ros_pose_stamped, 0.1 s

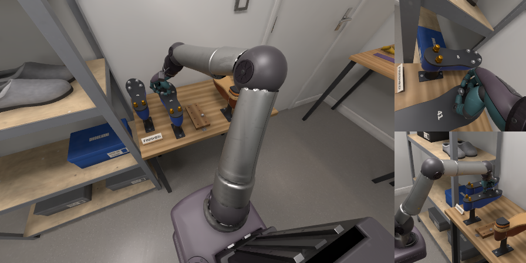R 611 45 166, 0 -2 -100, 72 70 -2, 12, tips 18 28 106, 17 66 108, 6 43 67, -10 41 60, -22 39 54. Base. Camera 10 123 627, 56 -25 -79, -40 -91 0
pose: {position: {x: 0.6106, y: 0.0450, z: 0.1664}, orientation: {x: 0.389, y: 0.921, z: -0.010, w: 0.002}}
gripper: {position: 0.0119}
thumb: {thumb_x: 0.0176, thumb_y: 0.0277, thumb_z: 0.1061}
index: {index_x: 0.0173, index_y: 0.0660, index_z: 0.1077}
middle: {middle_x: 0.0065, middle_y: 0.0433, middle_z: 0.0674}
ring: {ring_x: -0.0098, ring_y: 0.0407, ring_z: 0.0596}
little: {little_x: -0.0218, little_y: 0.0395, little_z: 0.0540}
base: {forward: 0.0000, left: 0.0000, turn_left: 0.000}

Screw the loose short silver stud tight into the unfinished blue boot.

pose: {position: {x: 0.6103, y: 0.0437, z: 0.1665}, orientation: {x: 0.236, y: 0.972, z: -0.001, w: -0.001}}
gripper: {position: 0.0057}
thumb: {thumb_x: 0.0176, thumb_y: 0.0317, thumb_z: 0.1061}
index: {index_x: 0.0183, index_y: 0.0610, index_z: 0.1077}
middle: {middle_x: 0.0065, middle_y: 0.0436, middle_z: 0.0740}
ring: {ring_x: -0.0099, ring_y: 0.0402, ring_z: 0.0664}
little: {little_x: -0.0210, little_y: 0.0389, little_z: 0.0599}
base: {forward: -0.0001, left: -0.0001, turn_left: 0.000}
